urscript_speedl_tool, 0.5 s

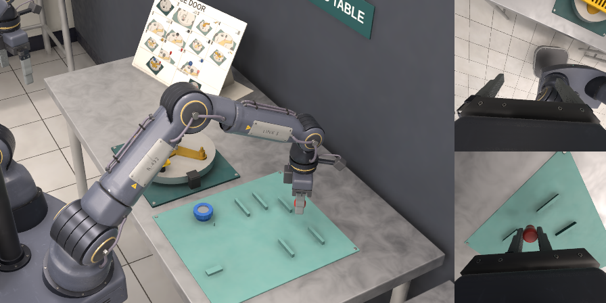R 191 1110 1259, 0 100 0, -9 0 -100, 28. L -537 863 1495, 0 100 0, 70 0 -72, 110. Base. Camera 1172, 0 60 80, 100 -1 0

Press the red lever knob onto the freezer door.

speedl(in_tool([-0.182, -0.133, -0.060, 0.00, 0.01, -0.07]), a=5) # right
rq_move(215) # right
speedl(in_tool([0.000, 0.000, 0.000, 0.00, 0.00, 0.00]), a=5) # left
rq_move(0) # left
set_base([0.000, 0.000, 0.000])
